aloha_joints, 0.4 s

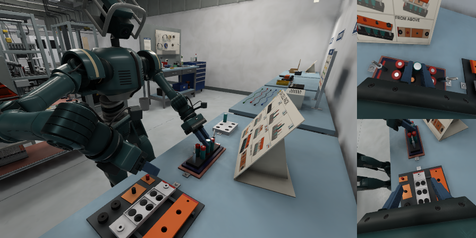R joints 47 66 -34 79 -70 92 -74, 476 -381 159, 10 64 -76, 99 -16 0, 72. L joints 44 1 -58 90 3 -83 -129, 550 -63 78, 71 -12 -70, -17 -99 0, 20. Torso joints 424. Base. Camera 714 -645 428, -42 82 -38, 89 46 1
[0.766, 0.010, -1.009, 1.574, 0.047, -1.453, -2.255, 0.18, 0.815, 1.155, -0.586, 1.377, -1.218, 1.602, -1.284, 0.65, 0.424, 0.000, 0.000, 0.000]

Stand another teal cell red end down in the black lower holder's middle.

[0.751, 0.016, -1.020, 1.570, 0.034, -1.433, -2.244, 0.10, 0.815, 1.156, -0.585, 1.379, -1.218, 1.601, -1.284, 0.65, 0.424, 0.000, 0.000, 0.000]
